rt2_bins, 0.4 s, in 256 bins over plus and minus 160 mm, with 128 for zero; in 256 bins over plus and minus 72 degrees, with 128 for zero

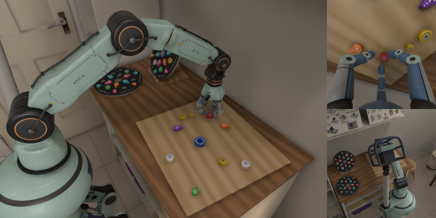R 595 -107 63, 0 0 -100, 5 100 0, 37, tips 0 -27 147, 23 13 147, -23 13 146. Base. Camera 66 -633 721, 37 66 -66, 85 -52 -5

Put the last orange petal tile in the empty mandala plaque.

0 143 82 123 128 128 110 187 128 128 128 128 128 128 128 128 128 128 128 128
